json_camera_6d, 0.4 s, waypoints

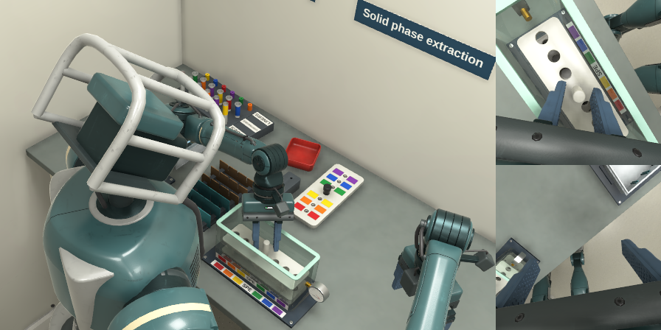R 296 256 1089, -5 73 68, 34 65 -68, 110. L 41 181 1391, -3 92 39, -100 0 -8, 34. Base. Camera 1188, 6 -73 -68
{"right": {"position": [0.296, 0.256, 1.089], "rotation": [0.940, -0.194, 0.281, 0.337, 0.653, -0.678], "gripper": 0.110}, "left": {"position": [0.041, 0.181, 1.391], "rotation": [0.075, 0.387, -0.919, -0.997, 0.004, -0.080], "gripper": 0.034}, "base": [0.000, 0.000, 0.000]}

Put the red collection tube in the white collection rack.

{"right": {"position": [0.296, 0.256, 1.089], "rotation": [0.940, -0.194, 0.281, 0.337, 0.653, -0.678], "gripper": 0.110}, "left": {"position": [0.044, 0.139, 1.353], "rotation": [0.075, 0.387, -0.919, -0.997, 0.005, -0.080], "gripper": 0.034}, "base": [0.000, 0.000, 0.000]}
